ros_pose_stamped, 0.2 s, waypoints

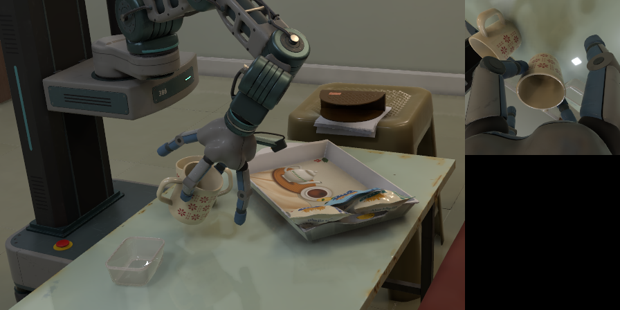R 449 -317 117, -58 4 -81, -5 -100 -1, 72, tips 0 -45 157, 97 0 156, 0 46 157, -97 0 156. Camera 1166 -1431 714, -46 80 -38, 88 47 -8
pose: {position: {x: 0.4490, y: -0.3168, z: 0.1171}, orientation: {x: -0.951, y: 0.024, z: 0.307, w: 0.012}}
gripper: {position: 0.0724}
thumb: {thumb_x: 0.0000, thumb_y: -0.0454, thumb_z: 0.1569}
index: {index_x: 0.0974, index_y: 0.0000, index_z: 0.1555}
middle: {middle_x: 0.0000, middle_y: 0.0460, middle_z: 0.1575}
ring: {ring_x: -0.0970, ring_y: 0.0000, ring_z: 0.1562}

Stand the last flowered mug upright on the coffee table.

pose: {position: {x: 0.4451, y: -0.3179, z: 0.1133}, orientation: {x: -0.948, y: 0.024, z: 0.318, w: 0.010}}
gripper: {position: 0.0576}
thumb: {thumb_x: 0.0000, thumb_y: -0.0361, thumb_z: 0.1547}
middle: {middle_x: 0.0000, middle_y: 0.0305, middle_z: 0.1540}
